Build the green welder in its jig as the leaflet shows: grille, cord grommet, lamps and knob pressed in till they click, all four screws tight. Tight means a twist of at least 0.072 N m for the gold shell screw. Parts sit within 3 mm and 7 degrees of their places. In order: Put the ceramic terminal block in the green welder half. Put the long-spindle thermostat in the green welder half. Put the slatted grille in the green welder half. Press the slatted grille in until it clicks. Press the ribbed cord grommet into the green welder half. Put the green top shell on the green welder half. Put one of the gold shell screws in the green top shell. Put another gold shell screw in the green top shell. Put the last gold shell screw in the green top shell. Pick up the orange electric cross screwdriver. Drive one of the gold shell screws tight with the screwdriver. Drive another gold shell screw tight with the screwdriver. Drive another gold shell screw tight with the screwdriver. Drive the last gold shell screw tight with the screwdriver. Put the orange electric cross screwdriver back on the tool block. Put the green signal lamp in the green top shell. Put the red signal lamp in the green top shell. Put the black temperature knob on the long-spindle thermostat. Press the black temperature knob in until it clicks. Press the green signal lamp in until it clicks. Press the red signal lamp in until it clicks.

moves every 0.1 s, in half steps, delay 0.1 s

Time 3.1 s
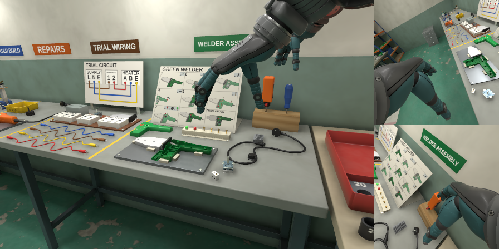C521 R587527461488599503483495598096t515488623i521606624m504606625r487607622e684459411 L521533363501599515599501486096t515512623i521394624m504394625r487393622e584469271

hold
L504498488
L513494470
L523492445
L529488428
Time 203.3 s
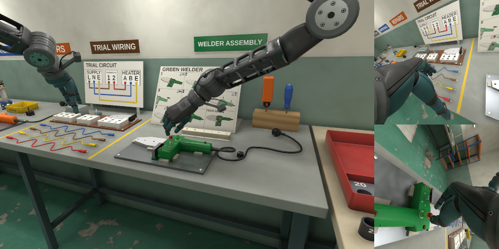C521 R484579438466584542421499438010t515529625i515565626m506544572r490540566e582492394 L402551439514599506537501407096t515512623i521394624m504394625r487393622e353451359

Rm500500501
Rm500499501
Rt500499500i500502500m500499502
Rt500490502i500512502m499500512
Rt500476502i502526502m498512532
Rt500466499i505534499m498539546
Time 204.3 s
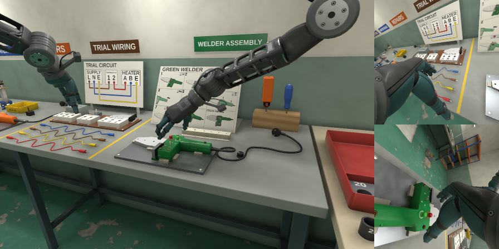C521 R484579438466584542421499438094t515490624i521603625m505597626r490540566e582492394 L402551439514599506537501407096t515512623i521394624m504394625r487393622e353451359

hold
hold
R503496496498508502500t500511501i501486501m500488499
R505490493498516502500m500488500
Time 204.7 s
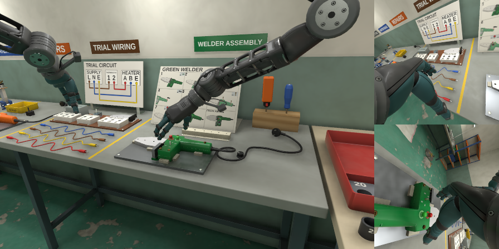C521 R484579438466584542421499439096t515489623i523605625m506606626r490540566e582492394 L402551439514599506537501407096t515512623i521394624m504394625r487393622e353451359

R512486490495524503500t500514501i500488500m500489500
R516482488495532505500t500512500i500489500m500488500
R520482487493536505500t500512500i500488500m500488500
R522484485493538505500t500512500i500489500m500488500
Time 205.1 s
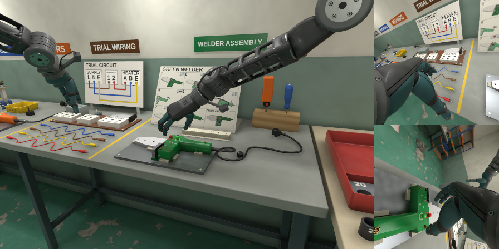C521 R487575436472584546410494456065t515506625i524585626m506588625r490540566e583489387 L402551439514599506537501407096t515512623i521394624m504394625r487393622e353451359

R524488489493538505500t500511500i500488500m500488500
R528490492493538505500t500510500i500489500m500488500
R528492492493538505500t500509500i500494500m500493500
R528494492493538505500t500503500i500497500m500495500
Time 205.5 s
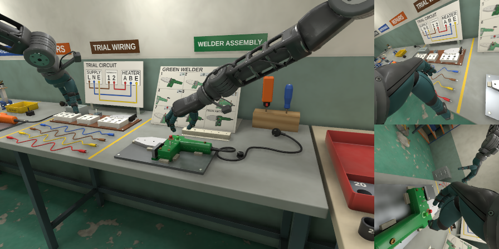C521 R491573434480586547403489479040t515518625i524572626m506575626r490540566e583483374 L402551439514599506537501407096t515512623i521394624m504394625r487393622e353451359

R529496492493538505500t500504500m500497500
R529496492493540505500t501502499i500497499m500498499
R529496492495540505500t501508499i499496499m500496499r500500498
R529498494495538503500t500501500i500501500m500499500r500500501
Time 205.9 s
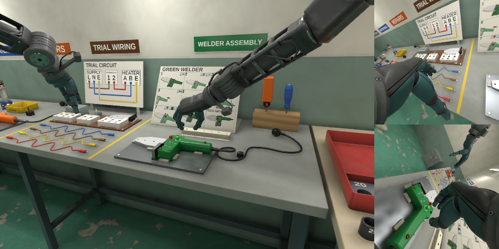C521 R499572432492588547402484512029t515524624i524568625m506569625r490540566e579477363 L402551439514599506537501407096t515512623i521394624m504394625r487393622e353451359

R531500497493538503500i500502500r500500501
R529500494493538505500r500500501
R529500494493538505500
R533502497493538505500
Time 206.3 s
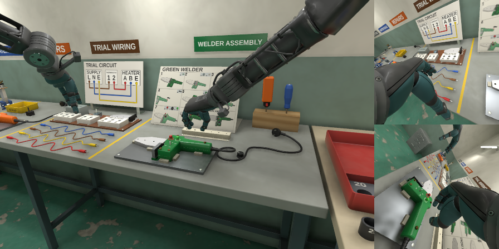C521 R506572431501590543410482539028t515525624i524569625m506568625r490540566e574472355 L402551438514599506537501407096t515512623i521394624m504394625r487393622e353451359

R529502496493538505500
R531502497493538505500e462484470
R531504497493538505500
R531504499493538505500
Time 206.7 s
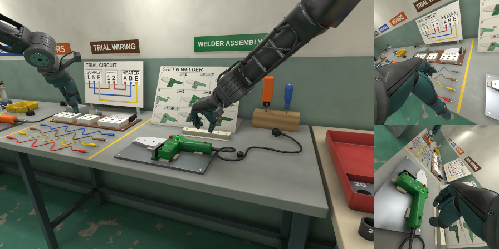C521 R513572430509592537425482564029t515525624i524569625m506568625r490540566e568468349 L402551439514599506537501407096t515512623i521394624m504394625r487393622e353451359

R531506499493538505500
R531506499493538503500e472492488
R533506497493538503500e485494494
R533508497493538505500e492498497
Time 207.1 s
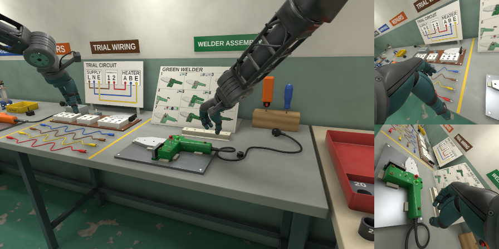C521 R519573429515595529447483583029t515525624i524569625m506568625r490540566e561466345 L402551438514599506537501407096t515512623i521394624m504394625r487393622e353451359

R531510497493538505500e500502500
R531510499493538505500e507506505
R533510499493538505500e513508510
R533510499493538505500e518510513
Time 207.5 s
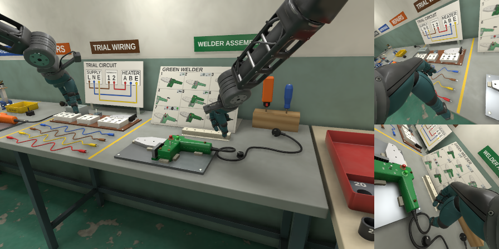C521 R525575428517596521470485594029t515525624i524569625m506568625r490540566e561466345 L402551439514599506537501407096t515512623i521394624m504394625r487393622e353451359

R531512499493538505500e520514515
R529514498493538505500e521516519
R529516496493538505500e521518521
R529518498493538505500e517520521
